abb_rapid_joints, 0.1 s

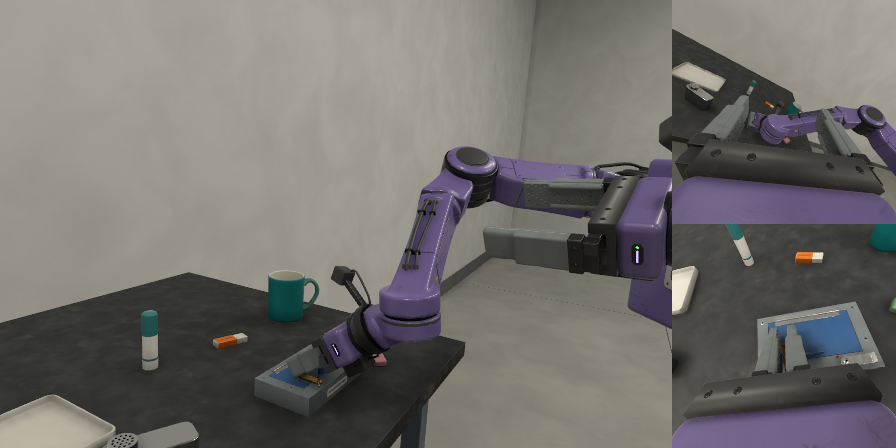R joints 99 21 56 87 19 96 91, 648 -192 53, 62 -51 -59, -64 -77 0, 12. L joints 139 70 47 141 -10 18 128, 467 65 326, 64 -76 -7, -69 -62 37, 94. Torso joints 745. Camera 720 495 391, -16 -97 -17, -99 16 5
T_ROB_R: MoveAbsJ [99.0,20.6,55.8,86.7,18.7,95.9,91.2], vmax, fine, tool0;
T_ROB_R: g_MoveTo 11.6;
T_ROB_L: MoveAbsJ [139.1,69.6,47.1,141.3,-10.4,17.8,128.0], vmax, fine, tool0;
T_ROB_L: g_MoveTo 94.0;
Set_torso [744.9];

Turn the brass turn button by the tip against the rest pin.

T_ROB_R: MoveAbsJ [99.0,20.6,55.8,86.9,18.7,95.8,91.2], vmax, fine, tool0;
T_ROB_R: g_MoveTo 8.6;
